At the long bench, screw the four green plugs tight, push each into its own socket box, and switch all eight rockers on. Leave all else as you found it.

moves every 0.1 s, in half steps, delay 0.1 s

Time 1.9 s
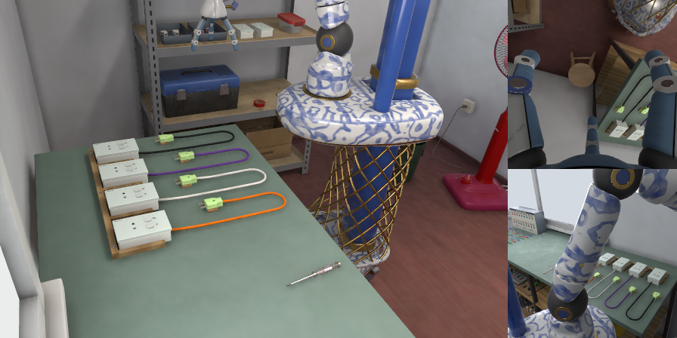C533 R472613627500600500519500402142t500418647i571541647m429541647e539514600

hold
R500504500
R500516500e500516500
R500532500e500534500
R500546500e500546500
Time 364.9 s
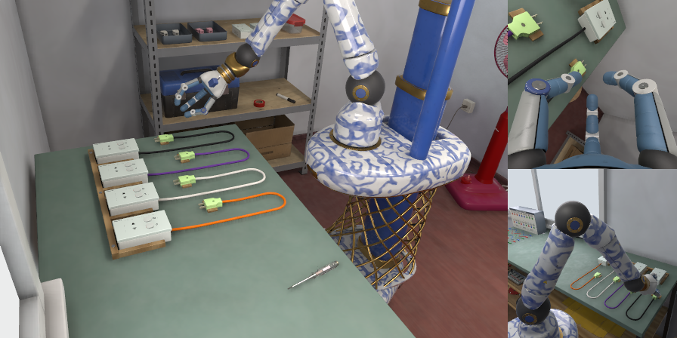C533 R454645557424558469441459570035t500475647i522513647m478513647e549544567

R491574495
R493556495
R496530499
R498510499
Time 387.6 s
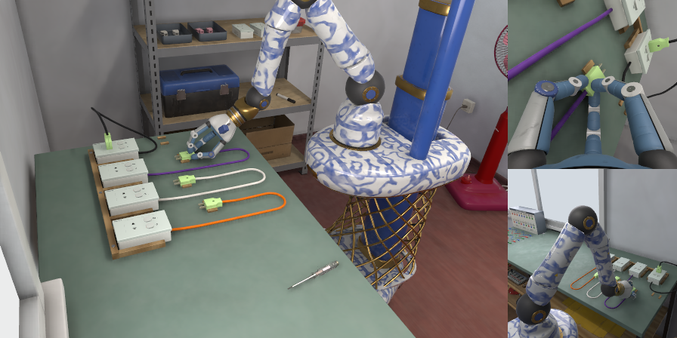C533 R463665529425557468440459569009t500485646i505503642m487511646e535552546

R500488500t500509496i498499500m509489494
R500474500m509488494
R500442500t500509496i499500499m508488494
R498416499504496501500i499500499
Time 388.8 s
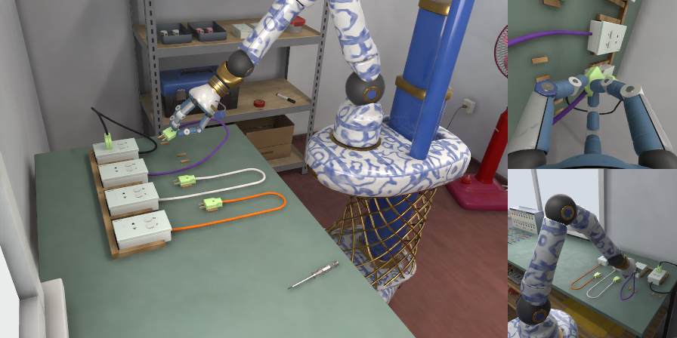C533 R451640519432567470431428494009t500484646i504502642m487509646e551542544

R463490472553448512500e479512486
R463492472553446512500e481516451
R463494468555442511500m512484490
R459494466558436510500
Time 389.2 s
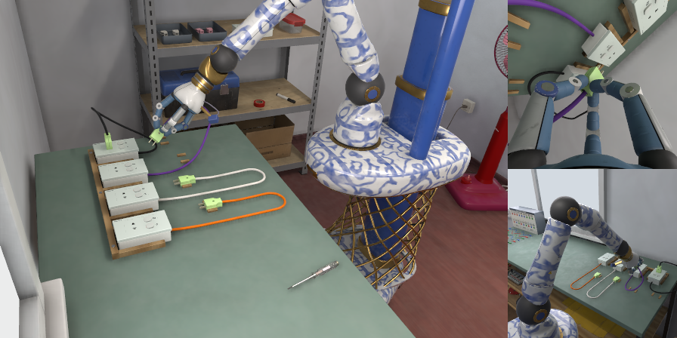C533 R444639514436572472446433450008t500484646i504502642m487509646e547544541

R457496466560432510500
R457498466558430510500i498499499
R457498466555428511500
R454500467554426510500
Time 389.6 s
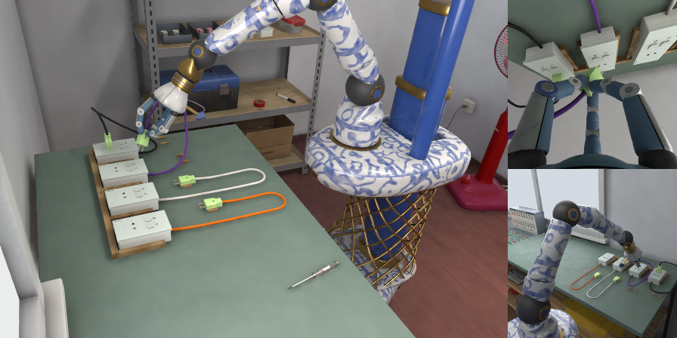C533 R434638505445580475492465407008t500484647i504502641m486509646e540552527

R455502465552426510500e462550457
R455504465550426507500e461558448
R456504463548426508500e459564454
R456506468544430507500t500514493i499500499m512484490e458564468
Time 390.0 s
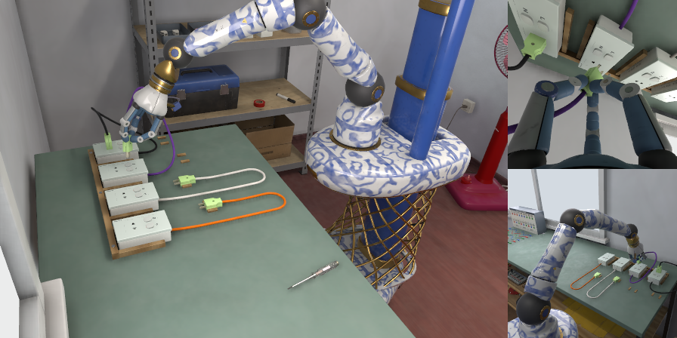C533 R425638498452585479544503410008t500484646i504502642m486509646e531563518

R465510473536438506500e462560476
R477510481522460504500
R489510490510480501500i500500501
R497504497504492501500
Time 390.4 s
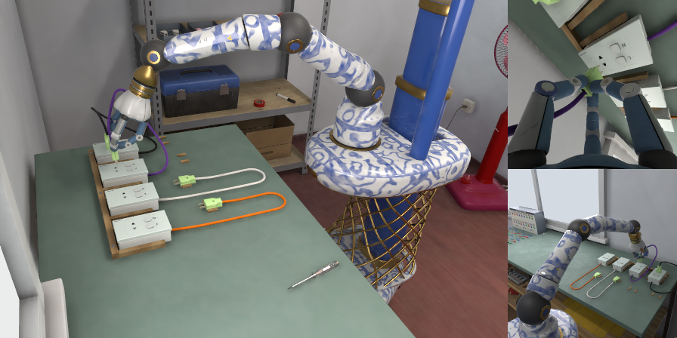C533 R419641493457589482573522436008t500484646i503502641m486509646e525573515

R500502500
R500500500499500502500
hold
hold
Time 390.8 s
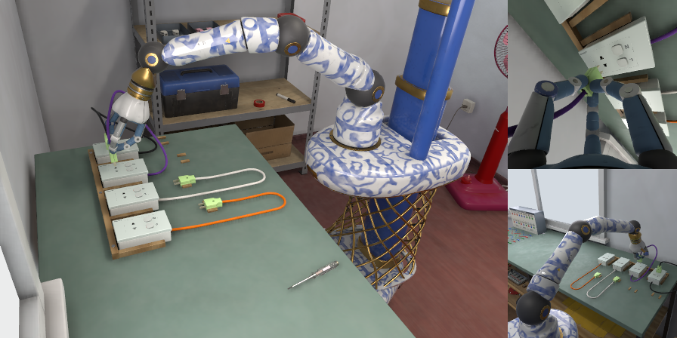C533 R419641493457588482574523438008t500484646i504502642m486509646e525573515

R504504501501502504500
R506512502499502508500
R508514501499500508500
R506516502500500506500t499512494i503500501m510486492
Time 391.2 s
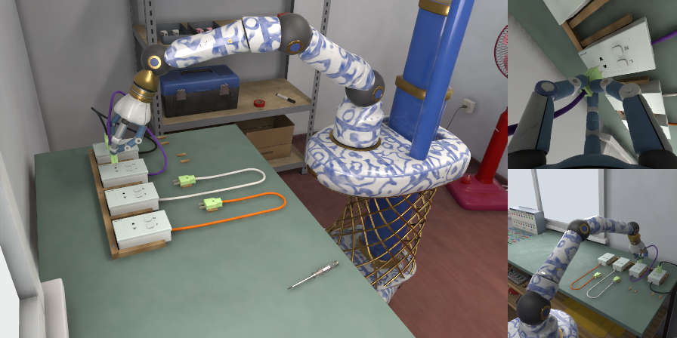C533 R419643493453587482573526437008t500484646i504502642m486509646e527571514

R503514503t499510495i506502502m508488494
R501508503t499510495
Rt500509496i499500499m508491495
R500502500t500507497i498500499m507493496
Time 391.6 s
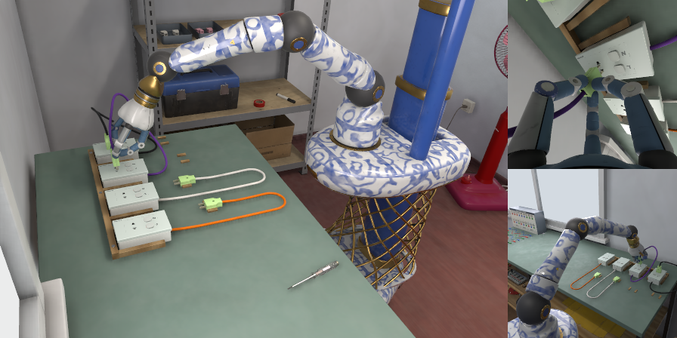C533 R420645493452586482572527437012t500484646i508504644m486509646e528570514

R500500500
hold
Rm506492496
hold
